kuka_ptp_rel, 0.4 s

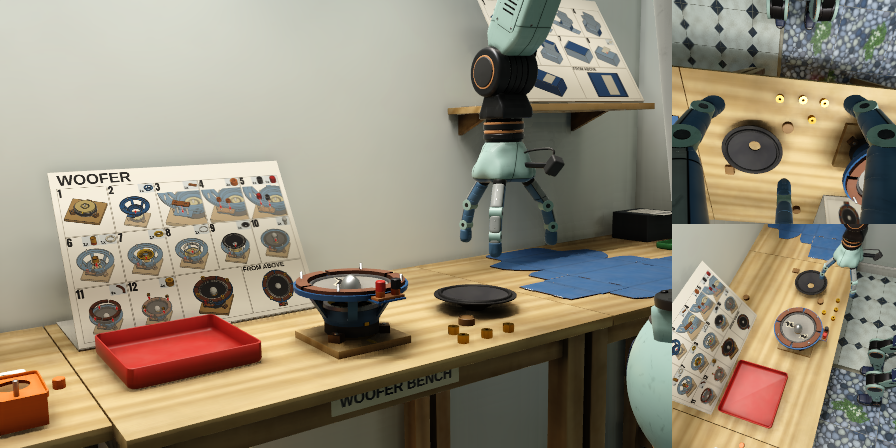R joints 9 14 128 1 30 -72, 352 -60 148, 0 -1 -100, 47 88 -1, 135, tips 0 -75 147, 66 38 147, -66 38 148. Torso joints 280. Base. Camera -349 746 321, 81 -57 -14, -58 -82 -3

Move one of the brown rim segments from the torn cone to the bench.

PTP_REL {A1 -5.06, A2 0.80, A3 -1.61, A4 -0.87, A5 0.58, A6 48.51}
GRIP(106.6)
SET_thumb({thumb_x 0.0, thumb_y 5.3, thumb_z 0.2})
SET_index({index_x -10.1, index_y -5.8, index_z 0.3})
SET_middle({middle_x 9.7, middle_y -5.3, middle_z 0.3})
